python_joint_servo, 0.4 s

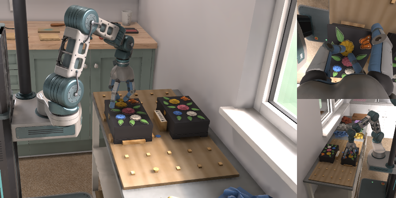R joints 78 -118 13 111 0 55 76, 364 68 139, 1 0 -100, 81 -58 0, 16, tips 0 -17 156, 97 0 156, 0 18 156, -97 0 156. Torso joints 535. Base. Camera 46 -1431 837, 26 87 -42, 96 -25 7
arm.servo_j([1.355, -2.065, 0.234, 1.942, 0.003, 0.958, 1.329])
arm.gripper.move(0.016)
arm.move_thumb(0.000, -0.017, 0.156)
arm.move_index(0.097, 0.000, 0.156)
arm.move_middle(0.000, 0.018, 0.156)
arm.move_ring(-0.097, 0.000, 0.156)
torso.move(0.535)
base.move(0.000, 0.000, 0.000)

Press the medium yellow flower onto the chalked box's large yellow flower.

arm.servo_j([1.352, -2.065, 0.280, 1.949, 0.001, 0.916, 1.408])
arm.gripper.move(0.001)
arm.move_thumb(0.000, -0.013, 0.154)
arm.move_middle(0.000, 0.011, 0.152)
